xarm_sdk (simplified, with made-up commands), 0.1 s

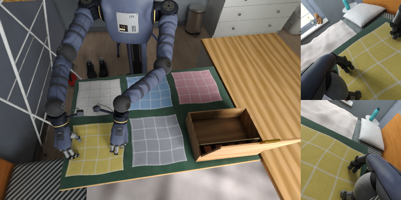R 783 -145 18, -7 16 -98, 99 9 -5, 54, tips 15 13 124, 24 81 125, 6 81 125, -10 40 66, -22 39 60. L 746 27 18, -3 -18 -98, -99 -11 5, 54, tips 15 -12 124, 24 -81 126, 6 -81 125, -10 -41 66, -21 -39 59. Base. Camera 1029 219 799, -57 -5 -82, -10 100 0
right.set_servo_cartesian([783.2, -145.1, 18.0, -177.0, -9.6, 94.8])
right.set_gripper_position(476)
right.move_thumb(15.1, 12.6, 124.3)
right.move_index(23.8, 81.3, 125.4)
right.move_middle(6.1, 81.4, 125.1)
right.move_ring(-9.7, 40.4, 66.3)
right.move_little(-21.6, 39.5, 60.0)
left.set_servo_cartesian([745.8, 26.7, 17.6, 177.4, -10.0, -83.4])
left.set_gripper_position(476)
left.move_thumb(14.7, -12.2, 124.1)
left.move_index(23.9, -81.1, 125.8)
left.move_middle(6.1, -80.7, 124.9)
left.move_ring(-9.8, -40.6, 66.3)
left.move_little(-21.5, -38.5, 59.3)
base.move(0.0, 0.0, 0.0)

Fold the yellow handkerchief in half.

right.set_servo_cartesian([782.0, -144.9, 9.8, -175.8, -9.8, 94.6])
right.set_gripper_position(486)
right.move_thumb(15.2, 12.6, 124.3)
right.move_index(23.7, 81.5, 125.4)
right.move_middle(6.6, 83.3, 126.3)
right.move_little(-21.4, 39.5, 60.1)
left.set_servo_cartesian([745.6, 26.5, 9.7, 176.3, -10.1, -83.2])
left.set_gripper_position(490)
left.move_thumb(14.8, -12.4, 124.6)
left.move_index(23.9, -81.2, 125.7)
left.move_middle(6.1, -83.7, 127.0)
left.move_ring(-9.9, -40.6, 66.5)
left.move_little(-21.1, -38.7, 59.5)
